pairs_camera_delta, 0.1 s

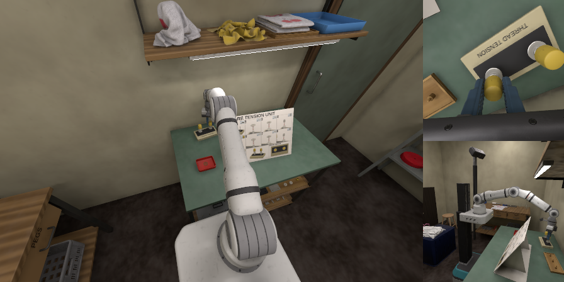R -8 -124 1085, 1 67 74, -100 -4 4, 25. Base. Head -18 48. Camera 809, 0 -67 -74

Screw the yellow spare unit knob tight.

rotation rx=+0.0 ry=+0.1 rz=+0.1 grip=-25 | base forward=+0 left=+0 turn_left=+0.0
